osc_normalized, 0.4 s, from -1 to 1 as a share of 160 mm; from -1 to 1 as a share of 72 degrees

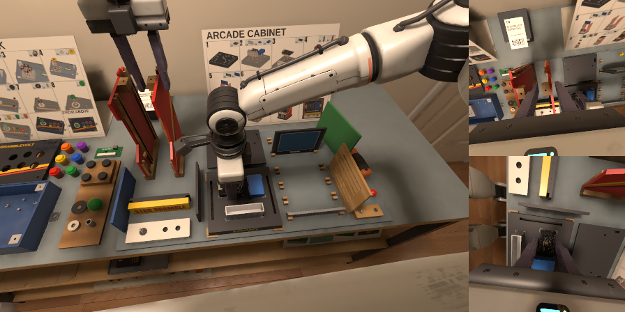R 401 -37 57, 1 -1 -100, 100 -4 1, 46. L 572 111 261, 0 -1 -100, -3 -100 1, 44. Base. Head -8 54. Camera 142 -10 547, 58 -8 -81, -14 -99 0

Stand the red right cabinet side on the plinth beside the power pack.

[0.000, 0.000, 0.000, 0.000, 0.000, 0.000, 0.28, -0.001, 0.002, 0.001, 0.000, 0.000, 0.000, 0.94, 0.000, 0.000, 0.000, 0.000, 0.000]
